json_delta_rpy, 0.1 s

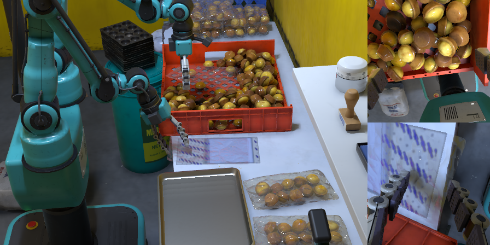R 425 -139 783, 40 -5 -91, -91 11 -40, 55. L 472 56 904, 0 0 -100, 0 -100 0, 116. Camera 414 -1728 1919, 2 83 -55, 100 -6 -5

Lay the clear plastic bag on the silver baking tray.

{"right": {"position": {"x": 0.1, "y": 0.2, "z": 3.4}, "grip": 0.22}, "left": {"position": {"x": 0.1, "y": 0.0, "z": 0.0}}}
